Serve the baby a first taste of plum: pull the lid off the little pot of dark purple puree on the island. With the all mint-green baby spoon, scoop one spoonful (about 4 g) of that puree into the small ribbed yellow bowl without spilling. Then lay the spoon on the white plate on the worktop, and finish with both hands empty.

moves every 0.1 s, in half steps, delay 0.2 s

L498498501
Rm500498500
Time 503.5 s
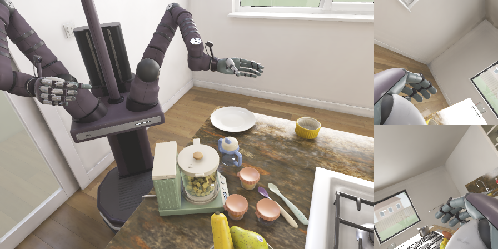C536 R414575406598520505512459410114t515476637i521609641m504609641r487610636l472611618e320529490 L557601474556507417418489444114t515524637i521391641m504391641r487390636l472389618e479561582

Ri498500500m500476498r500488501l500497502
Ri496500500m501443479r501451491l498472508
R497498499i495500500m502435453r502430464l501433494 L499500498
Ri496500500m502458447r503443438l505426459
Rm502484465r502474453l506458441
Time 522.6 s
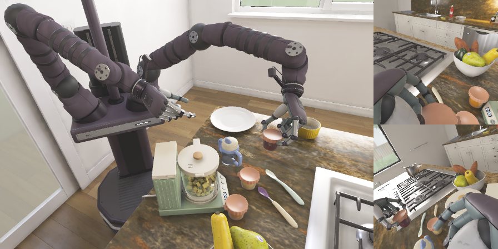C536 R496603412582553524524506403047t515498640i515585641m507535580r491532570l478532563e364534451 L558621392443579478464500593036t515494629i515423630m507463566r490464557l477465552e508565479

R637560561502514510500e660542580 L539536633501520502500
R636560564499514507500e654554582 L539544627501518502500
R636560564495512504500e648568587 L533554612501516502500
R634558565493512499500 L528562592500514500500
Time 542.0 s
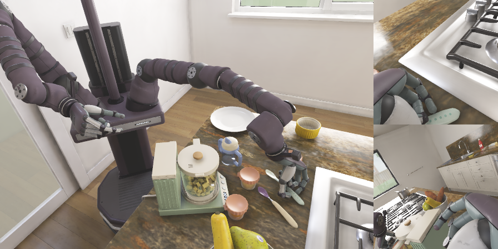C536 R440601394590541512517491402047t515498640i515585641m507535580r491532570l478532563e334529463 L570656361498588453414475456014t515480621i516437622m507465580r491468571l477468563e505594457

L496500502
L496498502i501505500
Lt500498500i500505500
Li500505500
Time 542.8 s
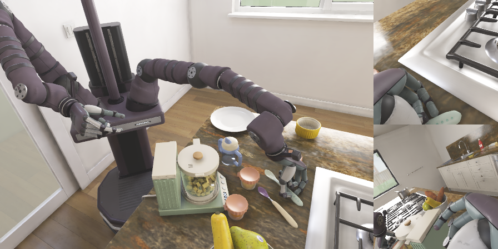C536 R440601394590541512517491402047t515498640i515585641m507535580r491532570l478532563e334529463 L570656360498588453414475456004t516474621i516444623m507465580r491468571l477468563e505594457

Lt499498499i500502498m500500497r500500497l500499498
Lm500500496r500500496l500499497
Lt500496499i501503499m500500496r500500496l500499497
Lm500500496r500500496l500499497
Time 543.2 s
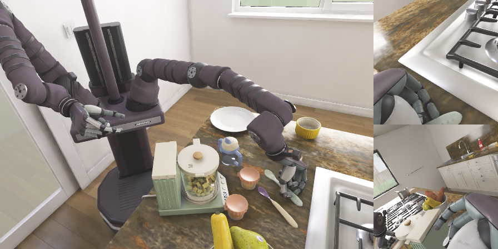C536 R440601394590541512517491402047t515498640i515585641m507535580r491532570l478532563e334529463 L570656360498588453414475456002t517473621i517447622m507465579r491468569l477468562e505594457

Li501504499m500500496r500499496l500499497
Lm500500496r500499497l500499497
Li500503499m500500496r500499497l500499497
Lm500499497r500499497l500499497
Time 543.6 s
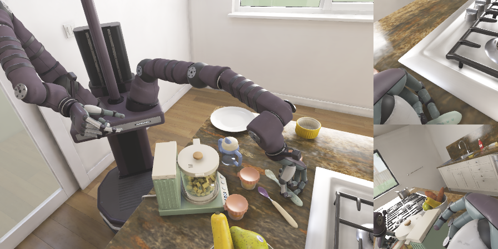C536 R440601394590541512517491402047t515498640i515585641m507535580r491532570l478532563e334529463 L570656360498588453414475456000t517471621i518448622m507465574r491467564l477467558e505594457

hold
Lm500499498r500498499
hold
hold
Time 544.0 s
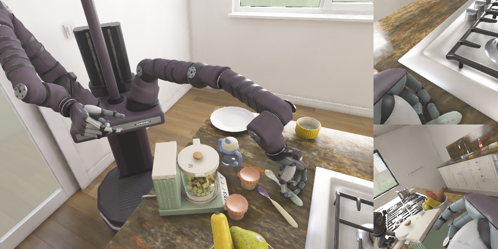C536 R440601394590541512517491402047t515498640i515585641m507535580r491532570l478532563e334529463 L570656360498588453414475456000t517471621i517448622m507464569r491466560l477465554e505594457

L499498503
L499494503
L499490503
L499486503
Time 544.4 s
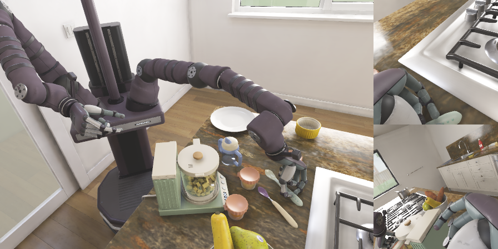C536 R440601394590541512517491402047t515498640i515585641m507535580r491532570l478532563e334529463 L570656360498588453414475456000t517471621i517448622m507464568r491464560l477465554e505594457

L496484502t499497499i500503499
L496484502t500497500i501504499
Lt500498500
Lt500498500
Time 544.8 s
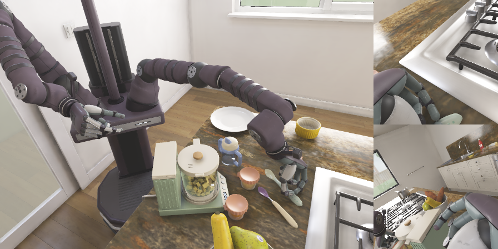C536 R440601394590541512517491402047t515498640i515585641m507535580r491532570l478532563e334529463 L570655360498588453414475456000t517469620i517451622m507464568r491464560l477465554e505594457

Lt501497501i500501502m500501512r500504510l501503509
Lt501497501
Lt501496501r500502508
Lt500501500
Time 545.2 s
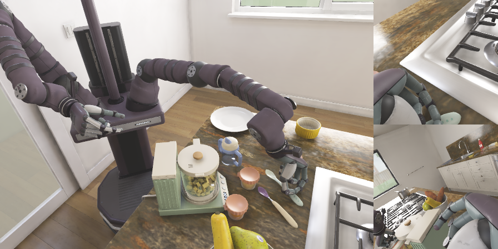C536 R440601394590541512517491402047t515498640i515585641m507535580r491532570l478532563e334529463 L570653360498588453414475456000t517466621i518453622m507465571r491466562l478467556e505593457

Lt500499499i500503498m500500499r500499499l500500499
Lm500500497r500499497l500499497
L499498503500504500500t500500499i500500499r500500498l500500498
L502496504498506501500t499505501i499493500m499500500r500501500l499500500
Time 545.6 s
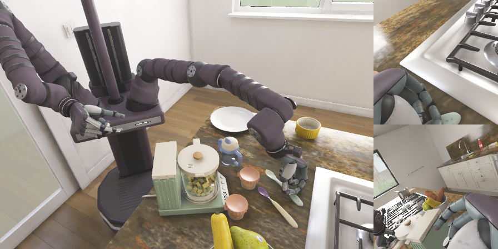C536 R440601394590541512517491402047t515498640i515585641m507535580r491532570l478532563e334529463 L570653360498588453414475456000t517466622i518453623m507465579r491468570l478468562e505593457

L504496505499508503500t499509501i498488500m499500502r500501502l500501502
L507496506497504503500t499509501i498488500m500500503r500500502l500500502
L509498505498502505500t500505499i499493500
L507500506498500505500t500502499
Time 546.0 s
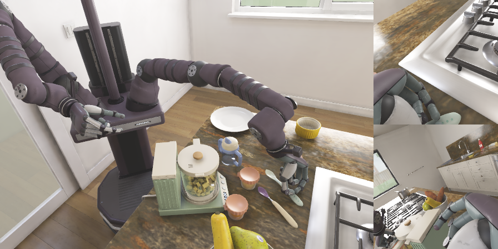C536 R440601394590541512517491402047t515498640i515585641m507535580r491532570l478532563e334529463 L570653361496588453413474458000t516471622i517447623m506465578r491468569l478468561e505593457

L504504505
L502506504
L499510503498500501500
L499510503
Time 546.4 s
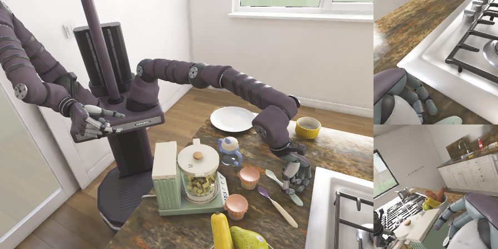C536 R440601394590541512517491402047t515498640i515585641m507535580r491532570l478532563e334529463 L572654361493588452413471459008t516476621i516440623m507465580r491468570l478468563e506595457

L497512503
L497510503
hold
hold
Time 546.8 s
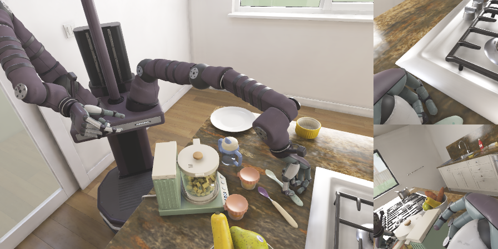C536 R440601394590541512517491402047t515498640i515585641m507535580r491532570l478532563e334529463 L572656361493587452413471460008t516476621i516440623m507465580r491468570l478468563e507596458

hold
L494506501501500497500t500495500i500504500
L490506498504500494500
L486506497505500491500i500505500
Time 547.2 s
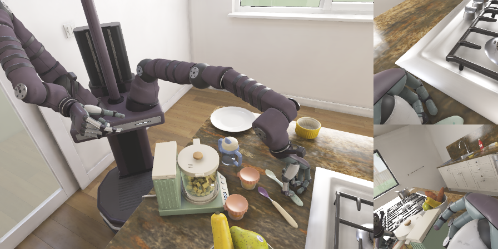C536 R440601394590541512517491402047t515498640i515585641m507535580r491532570l478532563e334529463 L572656361493587452413471460008t516476621i516441622m507465580r491468570l478468563e507596458

L486506497505500491500i501505500
L486506497505500491500i501505500
L486506497505500491500t499501501i500505500
L485506495506502489500t499503501i500501499
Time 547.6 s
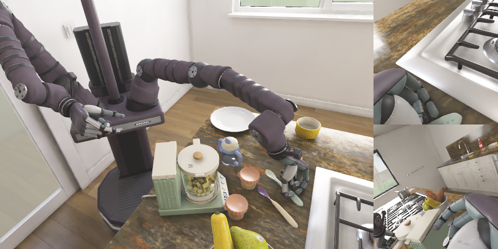C536 R440601394590541512517491402047t515498640i515585641m507535580r491532570l478532563e334529463 L571656361497588453412475459001t517471620i517445623m507465580r491468570l478468563e506594457

L482508494506502489500t499501501i500503498m500500499r500500499l500500499
L482508494506500489500t499499501i501503498m500500496r500500496l500500497
L481508495506500489500
L480508493507500491500m500500496r500500496l500500497
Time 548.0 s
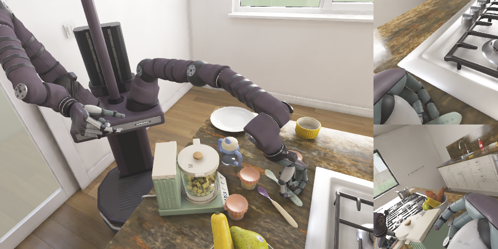C536 R440601394590541512517491402047t515498640i515585641m507535580r491532570l478532563e334529463 L570656360502589455411481459000t518471620i517447622m507465580r491468570l478468562e504592457

L480510493507500491500t499499500m500500496r500499496l500499497
L484510494505500491500
L490502498504500490500t500497499i500503500m500500496r500499497l500499497
L494496501502500490500t500498500i500501501r500499498
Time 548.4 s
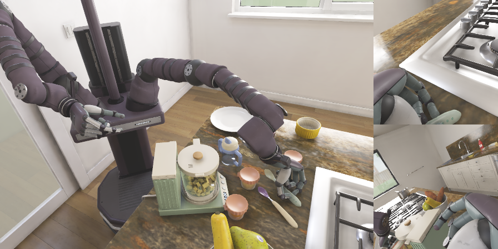C536 R440601394590541512517491402047t515498640i515585641m507535580r491532570l478532563e334529463 L568657360507591458410488458000t517470621i518449621m507465574r491467564l478468558e502591455

L494494501503500492500m500499498l499499499
L494496501i500502500m500499500r500500501
L494496501503500497500t500498499m500500501l500500501
L496498502i500503499m500500502
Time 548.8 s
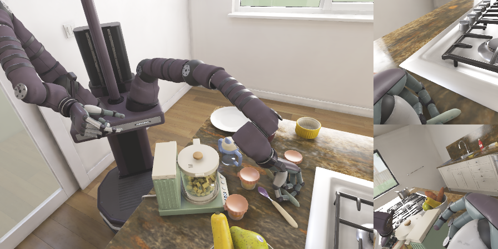C536 R440601394590541512517491402047t515498640i515585641m507535580r491532570l478532563e334529463 L567657359512591460410493458000t517470621i518450623m507465570r491466561l478467555e501590454

hold
hold
hold
hold
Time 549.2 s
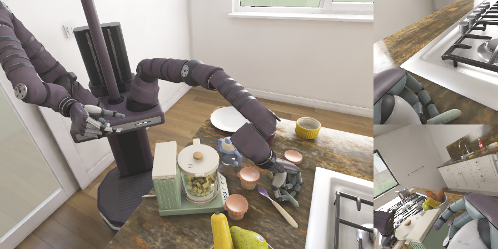C536 R440601394590541512517491402047t515498640i515585641m507535580r491532570l478532563e334529463 L567657359513591461409495458000t517469621i517450623m507464572r491466562l478467556e500590453

L498494501t501497499i501503499
L498490501t501496499i501504499m500500499l500500499
L498484501m500499498r500499499l500499499
L497480503
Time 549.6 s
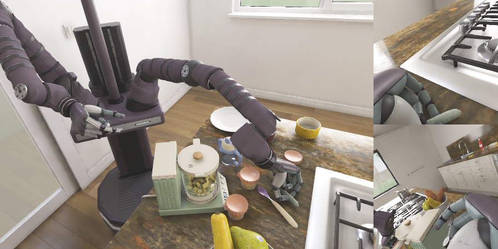C536 R440601394590541512517491402047t515498640i515585641m507535580r491532570l478532563e334529463 L567657359513591461409495458000t517469621i517450623m507464572r491466562l478467556e500590453

L500474504i500504498r500499498l500499499
L500470504m500500499
L502464506
L506456508
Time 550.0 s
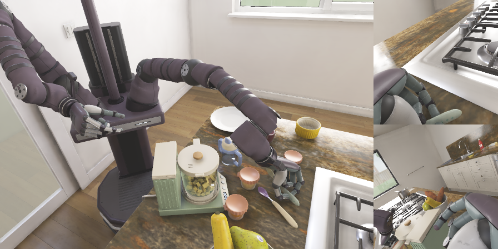C536 R440601394590541512517491402047t515498640i515585641m507535580r491532570l478532563e334529463 L567655359513591461409495458000t517469621i517450624m507463570r491465561l478466555e500589453

L508450509
L509450511
L508456509
L506464508
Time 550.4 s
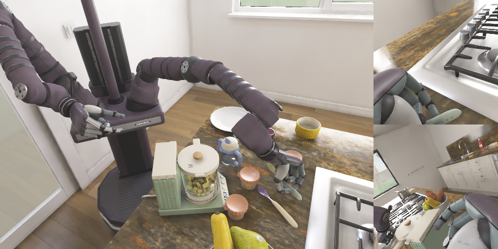C536 R440601394590541512517491402047t515498640i515585641m507535580r491532570l478532563e334529463 L568649360513591461409495458000t517469621i517450624m507463569r491465560l478465555e500586454

L503474507
hold
hold
hold
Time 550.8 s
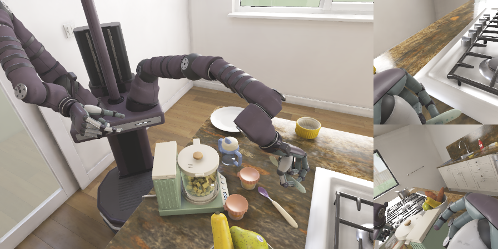C536 R440601394590541512517491402047t515498640i515585641m507535580r491532570l478532563e334529463 L569643361513591461409495458000t517469621i517450624m507463569r491465560l478465555e500584455

L501488513494492501500t501495498
L504478524487482501500t501494497i501505497m500500498r500499499l500500499
L507464543478468500500m500499498r499499498l499499498
L511454556472458501500t501494498i501506497m500499498
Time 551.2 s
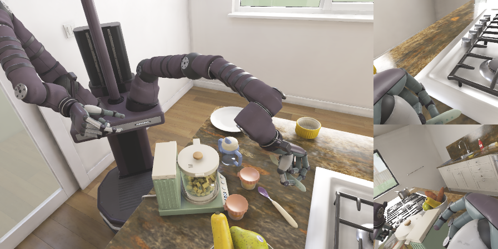C536 R440601394590541512517491402047t515498640i515585641m507535580r491532570l478532563e334529463 L569642361513591461410495457000t517469621i517450624m507463569r491465560l478465555e500584456

L510452565467450499500
L513454571466448497500t501493498i501507497m500500499l500500499
L511458576467448494500t501491497i501508496
L513462581470448491500t502490497i502509495
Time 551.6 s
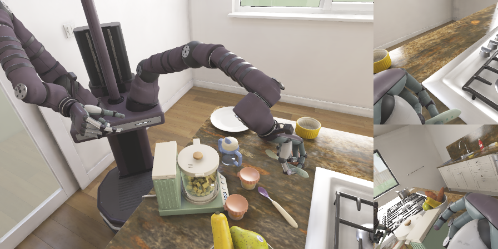C536 R440601394590541512517491402047t515498640i515585641m507535580r491532570l478532563e334529463 L572636368522585452420487441000t517468621i517450623m507462567r490464558l477464553e502574463

L513464586469448489500t501492497r500499499
L514468590470448487500t501491497i502510495
L514468594469450483500t501489496i502511494e479444537
L514470594470450480500t501491496i501510494m500500499
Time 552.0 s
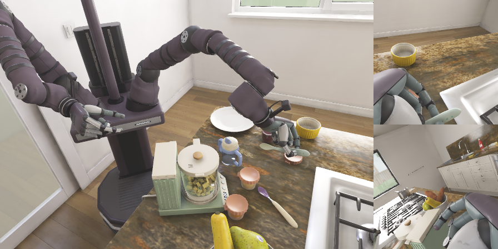C536 R440601394590541512517491402047t515498640i515585641m507535580r491532570l478532563e334529463 L575629380540574446439478424000t518468621i517451624m507463566r490464558l477465552e501563471

L514470599468452477500t501489496i502511494
L512470599468452475500t502488495i503512493
L512470604467456473500
L510470605465458474500i499513492
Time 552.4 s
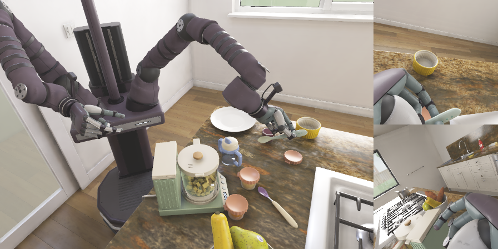C536 R440601394590541512517491402047t515498640i515585641m507535580r491532570l478532563e334529463 L579624395562560448459468414000t518468621i517451624m507463565r490463557l477465552e498554478

L509472607464458472500t502487494
L506472606463460470500
L506472606462462466500t503487494i501511493
L505470609459466465500
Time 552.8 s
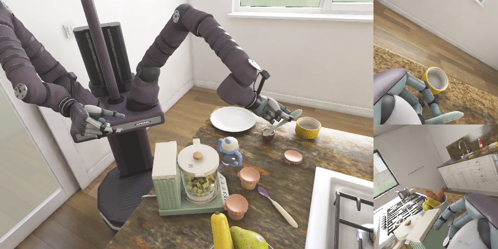C536 R440601394590541512517491402047t515498640i515585641m507535580r491532570l478532563e334529463 L582618412581539456474456414000t517468621i518451623m507463565r490463557l477465552e494547484

L503472610457468466500
L501474608457472466500
L498484598461474469500
L499496585466478471500
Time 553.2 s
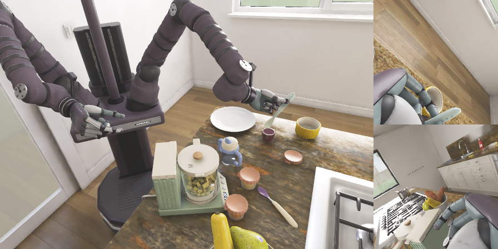C536 R440601394590541512517491402047t515498640i515585641m507535580r491532570l478532563e334529463 L584613430593514467481442421000t518468621i517451623m507463565r490463557l477465552e492542491

L504518561474484479500
L508538540483490486500
L511548521491494493500t502491497i501508496
L510546509t502495498i501505498
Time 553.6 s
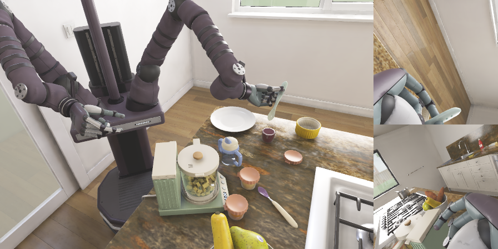C536 R440601394590541512517491402047t515498640i515585641m507535580r491532570l478532563e334529463 L585611444597493478480430431000t518468621i517451623m507463565r490463557l477465552e491540494

L506530504
hold
L498504501
hold
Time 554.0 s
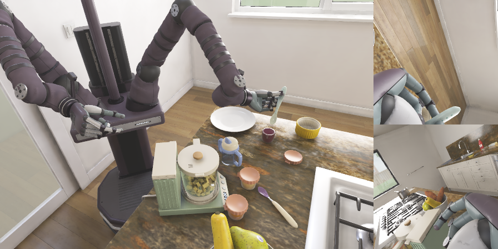C536 R440601394590541512517491402047t515498640i515585641m507535580r491532570l478532563e334529463 L587618447598489481479428434000t519468621i517451624m507463565r490463557l477465552e493544490

hold
hold
L493504499506502498500
L490514496511504495500
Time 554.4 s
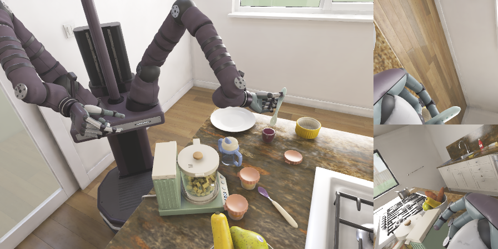C536 R440601394590541512517491402047t515498640i515585641m507535580r491532570l478532563e334529463 L587619447598490481479428434000t519468621i517451624m507463565r490463557l477465552e494544490

L483526492518508492500
L482534488521510489500
L482538488519508490500
L482538488514504492500
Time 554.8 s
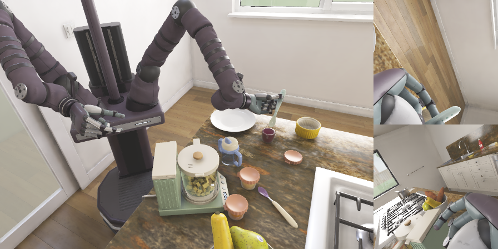C536 R440601394590541512517491402047t515498640i515585641m507535580r491532570l478532563e334529463 L586620446597489479478431432000t519468621i517451624m507463565r490463557l477465552e494545488

L484534487508502494500
L483532486505500496500
L486526488503500497500
L489520489
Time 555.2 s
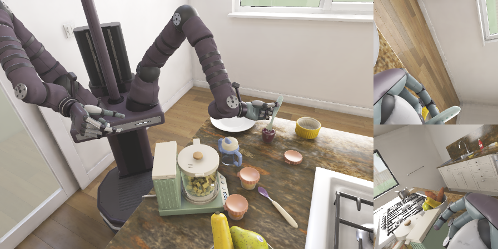C536 R440601394590541512517491402047t515498640i515585641m507535580r491532570l478532563e334529463 L583627444596486474471440426000t519468621i517451624m507463565r490463557l477465552e495549482

L493512494502500499500
hold
hold
L500500504495500504500
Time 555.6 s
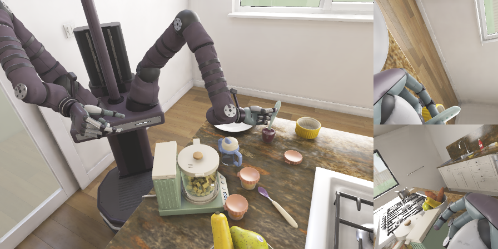C536 R440601394590541512517491402047t515498640i515585641m507535580r491532570l478532563e334529463 L581631442595485474470441425000t519468621i517451624m507463565r490463557l477465552e496552478

L510508518467504520500
L523516534435506541500
L532522545405508558500t500494498i501507496
L532526549391510566500t500492497i501508495
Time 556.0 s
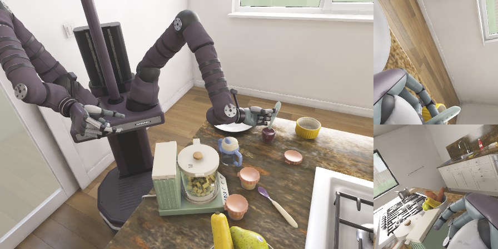C536 R440601394590541512517491402047t515498640i515585641m507535580r491532570l478532563e334529463 L582632442596487474472438427000t519468621i517451624m507463565r490463557l477465552e496552479

L525520539397508565500t500490496i502510494
L514508527412506559500t501489496i502511494
L507484512443504540500t501488496i502512493
L504466505475502517500t502488495i503512492
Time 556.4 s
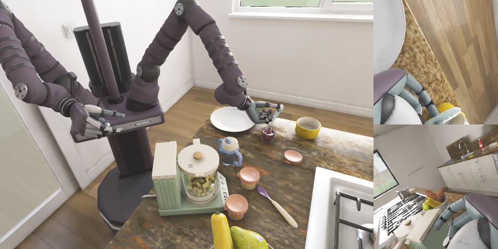C536 R440601394590541512517491402047t515498640i515585641m507535580r491532570l478532563e334529463 L587637449596504473496404471000t518468621i517451624m507463565r490463557l477465552e496542499

L502466499494502502500
L498478501t501491496i502510494
Lt500495498i501506497
hold
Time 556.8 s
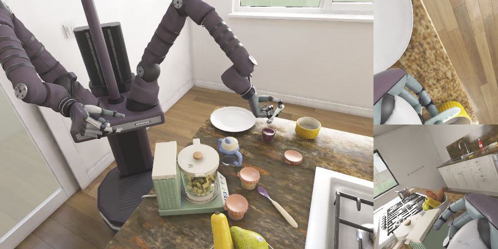C536 R440601394590541512517491402047t515498640i515585641m507535580r491532570l478532563e334529463 L588635450594513470512401494000t518467621i517451623m507463565r490463557l477465552e493539508

hold
hold
hold
hold
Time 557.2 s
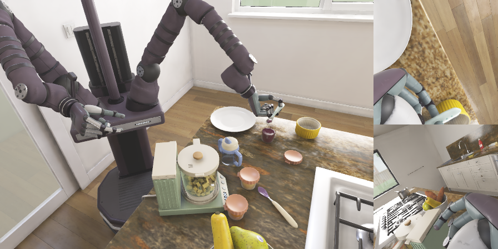C536 R440601394590541512517491402047t515498640i515585641m507535580r491532570l478532563e334529463 L588634450594513469511401493000t518468621i517451624m507463565r490463557l477465552e493539508

hold
hold
hold
hold
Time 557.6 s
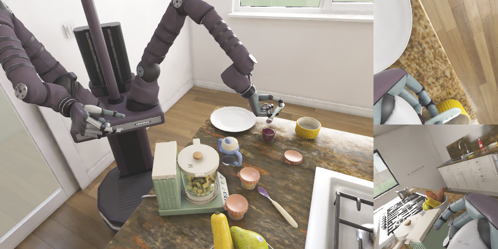C536 R440601394590541512517491402047t515498640i515585641m507535580r491532570l478532563e334529463 L588634450594513469511401493000t518468621i517451624m507463565r490463557l477465552e493539508

hold
hold
hold
hold
